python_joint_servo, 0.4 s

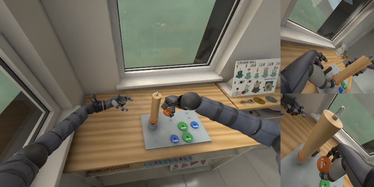R joints 50 51 -65 115 37 -68 51, 528 -184 192, 1 0 -100, 98 19 1, 34, tips 15 11 124, 15 76 126, 6 44 71, -10 40 63, -21 40 57. L joints 40 28 -51 61 139 -50 -17, 586 48 191, -34 -93 -17, -94 34 0, 43, tips 15 -7 124, 15 -86 125, 6 -44 74, -10 -40 66, -21 -39 60. Torso joints 772. Base. Camera 132 -4 727, 71 -3 -70, -5 -100 0
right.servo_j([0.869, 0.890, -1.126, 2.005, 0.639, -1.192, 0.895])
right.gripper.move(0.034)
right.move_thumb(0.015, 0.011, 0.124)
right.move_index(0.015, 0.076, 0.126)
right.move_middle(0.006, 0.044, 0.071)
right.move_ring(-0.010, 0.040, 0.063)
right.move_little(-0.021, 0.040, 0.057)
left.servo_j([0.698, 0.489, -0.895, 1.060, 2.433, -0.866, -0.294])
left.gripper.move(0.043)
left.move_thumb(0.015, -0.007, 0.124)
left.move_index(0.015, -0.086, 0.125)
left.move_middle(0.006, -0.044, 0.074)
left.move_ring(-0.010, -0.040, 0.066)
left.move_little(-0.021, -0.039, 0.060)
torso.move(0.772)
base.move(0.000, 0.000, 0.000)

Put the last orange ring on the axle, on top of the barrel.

right.servo_j([1.058, 0.864, -1.038, 2.043, 0.853, -1.391, 0.832])
right.gripper.move(0.020)
right.move_thumb(0.016, 0.014, 0.124)
right.move_index(0.016, 0.074, 0.126)
right.move_little(-0.021, 0.039, 0.057)
left.move_middle(0.006, -0.044, 0.073)
base.move(0.000, 0.000, 0.001)
